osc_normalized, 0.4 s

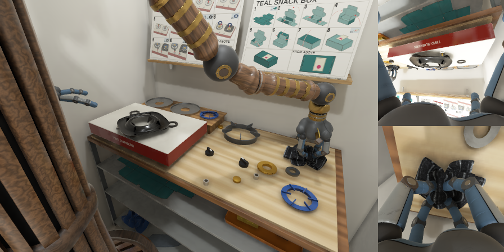R 375 -913 855, 8 -13 -99, 88 48 1, 16, tips 0 -21 176, 18 -2 175, -3 15 174, -21 -4 177. L 315 110 1010, 43 -47 -77, 15 88 -46, 195, tips 0 137 159, 138 0 162, 0 -138 161, -138 0 162. Base. Camera -374 -473 1362, 88 11 -47, 12 -99 -1

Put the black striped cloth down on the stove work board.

[0.000, 0.000, 0.000, 0.000, 0.000, 0.000, 0.05, 0.000, -0.492, 0.181, 0.584, -0.005, 0.266, 0.000, 0.601, 0.268, -0.594, 0.001, 0.273, 0.000, 0.000, 0.000, 0.000, 0.000, 0.000, -1.00, 0.000, 0.000, 0.000, 0.000, 0.000, 0.000, 0.000, 0.000, 0.000, 0.000, 0.000, 0.000, 0.000, 0.000, 0.000]
